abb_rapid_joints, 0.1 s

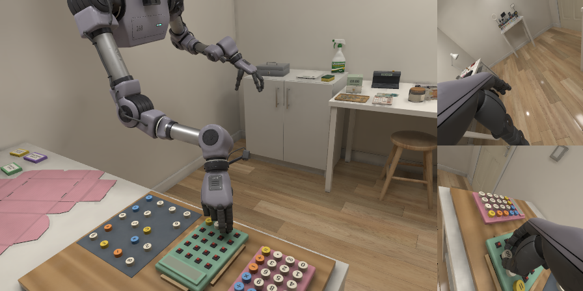R joints 16 7 65 -29 -68 74, 525 -427 63, 1 0 -100, 39 -92 0, 14, tips 15 33 124, 22 63 126, 5 61 124, -12 43 56, -28 40 51. L joints -40 50 136 13 -55 42, 325 366 202, 0 0 -100, -100 0 0, 96, tips 15 12 123, 26 -105 124, 5 -106 125, -16 -106 122, -40 -102 103. Torso joints 692. Base. Camera 800 -1012 588, -39 82 -42, 91 40 -8
T_ROB_R: MoveAbsJ [16.3,7.2,65.3,-28.9,-67.5,73.8], vmax, fine, tool0;
T_ROB_R: g_MoveTo 14.0;
T_ROB_R: Set_thumb [14.9,33.3,124.0];
T_ROB_R: Set_index [21.9,63.1,125.8];
T_ROB_R: Set_middle [5.0,61.4,124.3];
T_ROB_R: Set_ring [-11.8,42.8,55.6];
T_ROB_R: Set_little [-27.7,39.9,51.3];
T_ROB_L: MoveAbsJ [-39.6,50.0,135.5,12.6,-54.9,41.9], vmax, fine, tool0;
T_ROB_L: g_MoveTo 96.0;
T_ROB_L: Set_thumb [15.0,12.0,123.1];
T_ROB_L: Set_index [25.9,-105.4,124.4];
T_ROB_L: Set_middle [5.0,-106.2,125.3];
T_ROB_L: Set_ring [-16.1,-106.3,121.7];
T_ROB_L: Set_little [-39.7,-102.0,103.2];
Set_torso [692.1];
Set_base [0.0,0.0,0.0];

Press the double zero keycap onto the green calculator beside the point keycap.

T_ROB_R: MoveAbsJ [16.7,6.9,63.7,-29.5,-67.1,75.0], vmax, fine, tool0;
T_ROB_R: g_MoveTo 0.4;
T_ROB_R: Set_thumb [16.6,43.1,121.3];
T_ROB_R: Set_index [20.9,56.0,123.8];
T_ROB_R: Set_middle [5.0,58.7,122.9];
T_ROB_R: Set_ring [-11.8,42.8,55.5];
T_ROB_R: Set_little [-27.2,39.1,52.0];
T_ROB_L: MoveAbsJ [-39.6,50.1,135.5,12.5,-54.8,42.0], vmax, fine, tool0;
Set_base [-0.1,0.0,0.0];
